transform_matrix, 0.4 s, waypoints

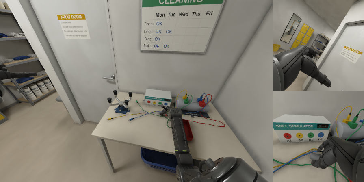R 507 -482 46, 53 21 -82, 37 -93 0, 19, tips 13 18 105, 13 61 105, 6 37 62, -9 34 56, -18 33 50. L 579 175 493, 86 -48 -18, -51 -83 -23, 81, tips 13 10 103, 18 -89 104, 3 -89 105, -11 -90 102, -24 -88 86. Base. Head -28 33. Camera 132 -42 604, 74 -39 -55, -47 -88 0
right matrix: 0.765 0.366 0.531 0.507 0.300 -0.931 0.210 -0.482 0.571 -0.002 -0.821 0.046; gripper: 0.019; thumb: 0.013 0.018 0.105; index: 0.013 0.061 0.105; middle: 0.006 0.037 0.062; ring: -0.009 0.034 0.056; little: -0.018 0.033 0.050
left matrix: 0.041 -0.512 0.858 0.579 -0.287 -0.829 -0.481 0.175 0.957 -0.226 -0.181 0.493; gripper: 0.081; thumb: 0.013 0.010 0.103; index: 0.018 -0.089 0.104; middle: 0.003 -0.089 0.105; ring: -0.011 -0.090 0.102; little: -0.024 -0.088 0.086
base: 0.000 0.000 0.000
head: -0.488 0.575

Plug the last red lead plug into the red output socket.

right matrix: 0.780 0.299 0.550 0.514 0.247 -0.954 0.168 -0.488 0.575 0.005 -0.818 0.020; thumb: 0.013 0.017 0.105; middle: 0.005 0.037 0.062; ring: -0.009 0.034 0.055; little: -0.018 0.033 0.049
head: -0.485 0.578
